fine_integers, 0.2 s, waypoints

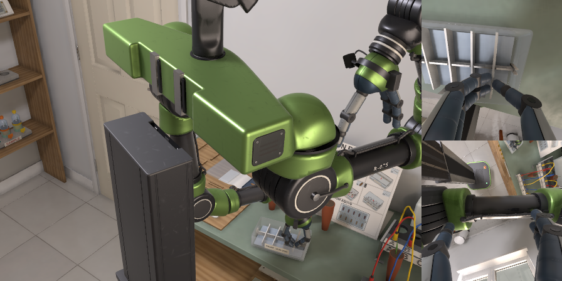R 244 -237 1645, 0 0 -100, 100 0 0, 126, tips 0 -75 146, 12 74 147, -12 74 147. L 486 157 896, -1 1 -100, 57 -82 -2, 0, tips 0 9 144, 12 -8 146, -12 -8 146. Base. Camera -432 -760 2128, 45 72 -54, 85 -53 0
24363,-23701,164477,-22207,-22208,11,12610,0,-7486,14559,1152,7364,14674,-1151,7364,14674,48551,15675,89635,-29851,-9272,108,0,0,890,14408,1152,-778,14592,-1151,-762,14602,0,0,0

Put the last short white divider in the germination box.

24385,-23677,164477,-22203,-22204,23,12610,0,-7483,14560,1151,7361,14675,-1151,7361,14675,48450,15668,88424,-29876,-9274,115,93,0,483,14245,1151,-381,14419,-1151,-404,14441,-5,32,2
